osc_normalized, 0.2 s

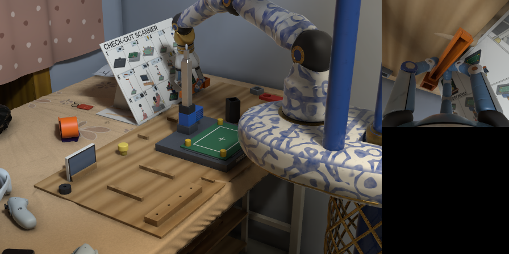R 626 -318 70, 0 -19 -98, 100 -1 0, 14, tips 0 -23 147, 7 9 142, -7 9 142. Base. Camera -429 1369 829, 48 -77 -42, -85 -53 -1

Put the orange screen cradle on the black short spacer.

[-0.044, 0.171, 0.264, -0.004, 0.006, -0.013, 1.00, 0.000, 0.000, 0.000, 0.006, -0.004, 0.007, -0.008, -0.004, 0.006, 0.000, 0.000, 0.000]
